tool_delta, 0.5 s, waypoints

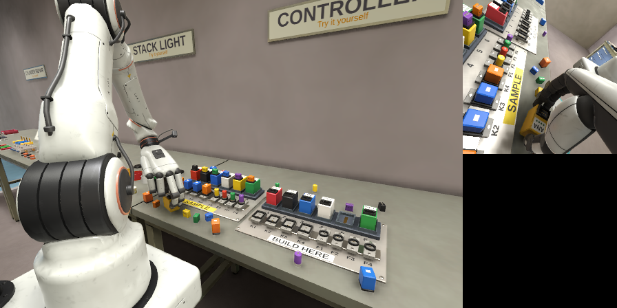R -227 363 728, 0 100 0, 61 0 -79, 55, tips 22 26 177, 34 101 178, 9 102 178, -14 57 93, -30 55 84. Base. Camera 1150, -1 28 96, 100 4 0

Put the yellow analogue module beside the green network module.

R510520460500501500482t502535492i498484496m499485495r500500492l501502493 B500500500
